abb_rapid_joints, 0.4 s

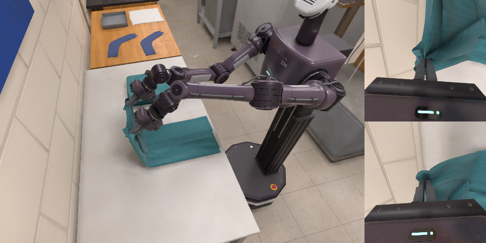R joints 56 -8 -17 59 14 -68 94, 809 -82 261, 74 0 -67, -67 0 -74, 4. L joints 110 7 -127 54 -42 -2 56, 811 92 260, 75 0 -67, -67 0 -75, 3. Torso joints 769. Base. Camera 748 682 987, -16 -63 -76, -97 25 -1
T_ROB_R: MoveAbsJ [56.4,-8.1,-16.5,58.8,14.0,-68.2,94.3], vmax, fine, tool0;
T_ROB_R: g_MoveTo 4.3;
T_ROB_L: MoveAbsJ [109.8,6.8,-127.1,53.7,-41.5,-2.5,55.7], vmax, fine, tool0;
T_ROB_L: g_MoveTo 3.4;
Set_torso [768.8];
Set_base [0.0,0.0,0.0];

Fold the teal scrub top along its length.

T_ROB_R: MoveAbsJ [53.2,-5.8,-19.9,69.7,17.0,-75.4,94.0], vmax, fine, tool0;
T_ROB_R: g_MoveTo 2.1;
T_ROB_L: MoveAbsJ [113.1,13.0,-120.6,64.0,-47.0,-7.6,54.5], vmax, fine, tool0;
T_ROB_L: g_MoveTo 0.9;
Set_base [-0.1,0.0,0.0];
